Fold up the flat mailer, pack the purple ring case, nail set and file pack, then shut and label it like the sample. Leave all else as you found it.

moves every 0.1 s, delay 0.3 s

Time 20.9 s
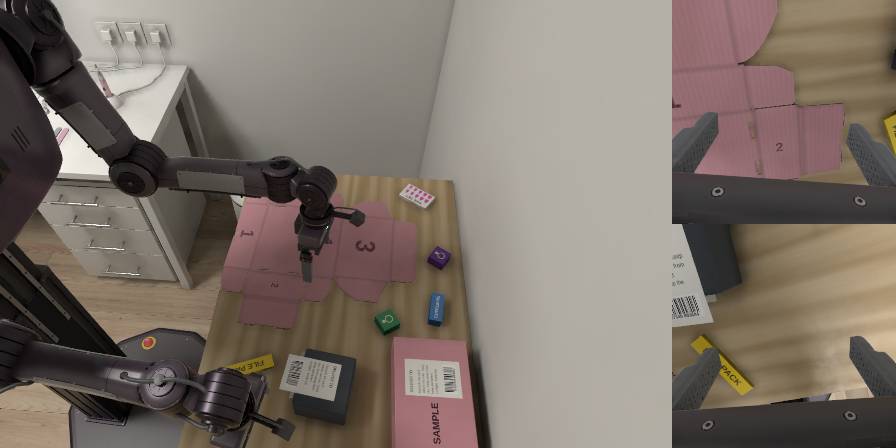C552 R465721310504599511471511405110e375669325 L491721399497599489471489405110e404664420

B510559524
B510556523
B510551520
B508545518
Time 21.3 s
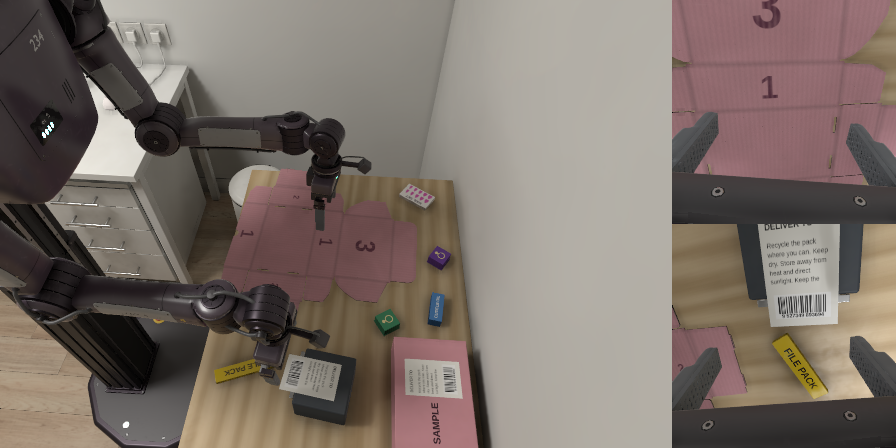C552 R478721349503599511479511403110e386669353 L497721440498599489479489403110e408664450

B507538515
B506530512
B504520508
R499500498 B502511505
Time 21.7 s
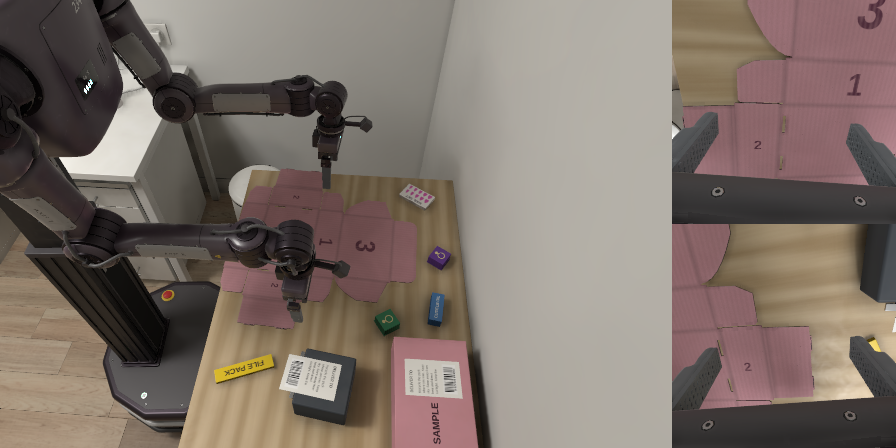C552 R486720380502599511486511402110e394669378 L499721472498599488486488402110e409664476

hold
hold
hold
hold
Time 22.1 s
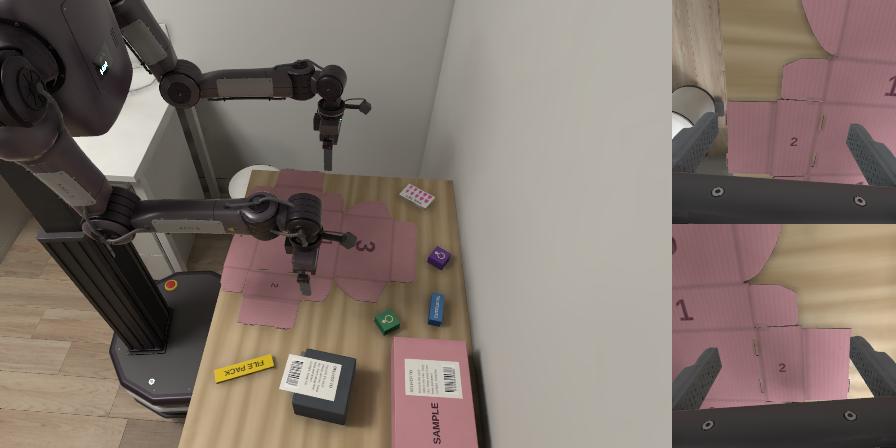C552 R488720393502599511489511401110e396669389 L499721486499599488488488401110e409664487

hold
R499521502500500500460 L500522501500500500460
R499543501500501500460 L502543498500501500460
R499550500500501500460 L502550497500501500460
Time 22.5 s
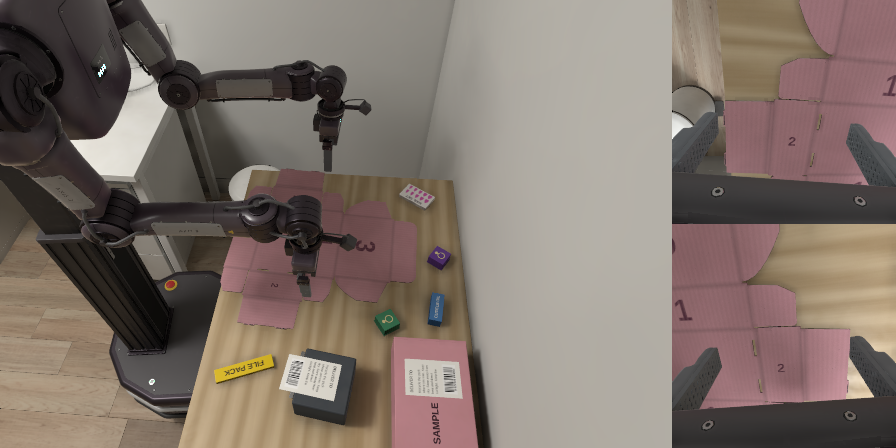C552 R488721392502599511488512401110e396669388 L499720484499599489488489401110e409664487

R500546499500501500500 L502547497
R499542500 L500543497
R499536502500500499460 L499536497500500499460
R499521502500500499460 L498521499500500499460
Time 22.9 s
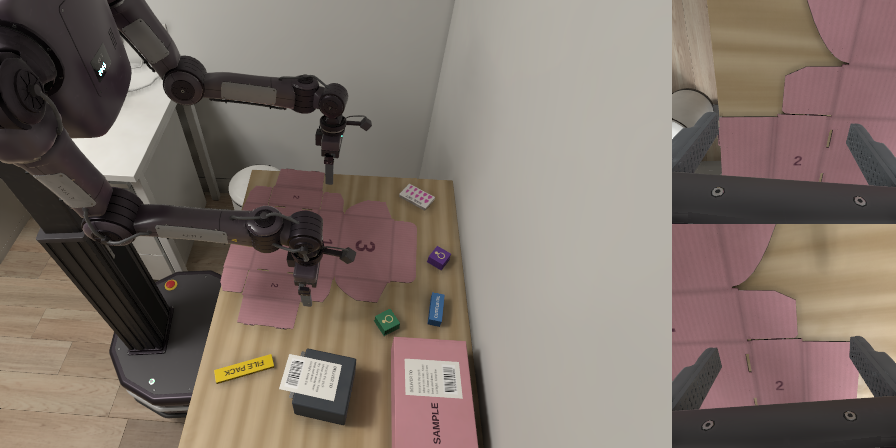C552 R488733393501599511488511401110e398669388 L500733484498599489487488401110e412663490

R498506500500500500465 L498505500500500499462
hold
hold
hold
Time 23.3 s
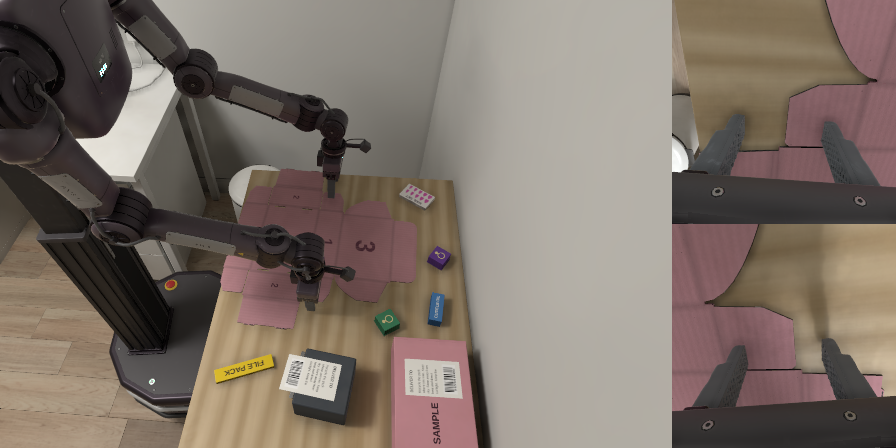C552 R489751394501599511487511401056e401668388 L500752483498599489487488401059e418660492

hold
hold
L499499500
Le507496506
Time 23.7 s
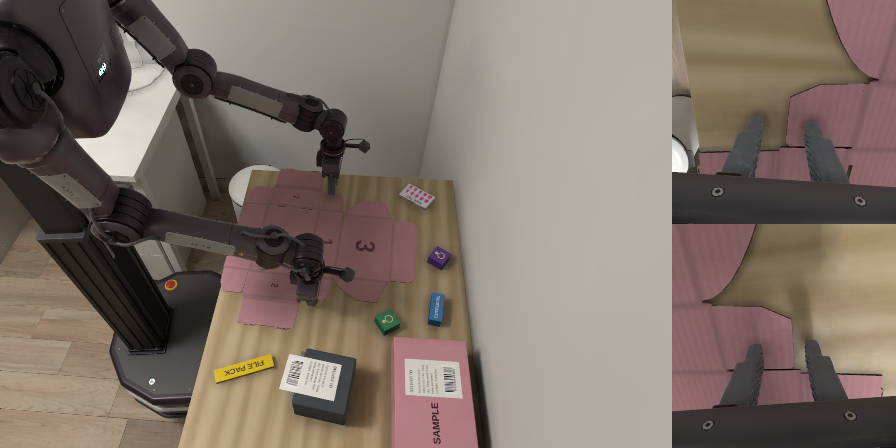C552 R488751393501599511487511401035e401668388 L500751483499599489487489401035e418660492

hold
Re503500494
R500499500e503501488
Re505500486
